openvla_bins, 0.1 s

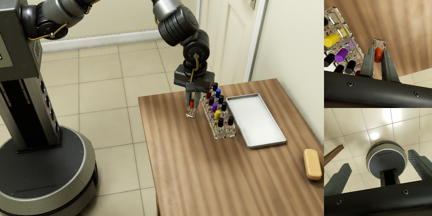R -549 66 811, 2 71 70, -98 14 -12, 110. L 96 -17 1041, 1 72 70, -91 -28 31, 14. Camera 789, -2 -71 -70

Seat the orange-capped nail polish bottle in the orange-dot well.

128 128 128 128 128 128 255 131 120 118 129 118 118 0
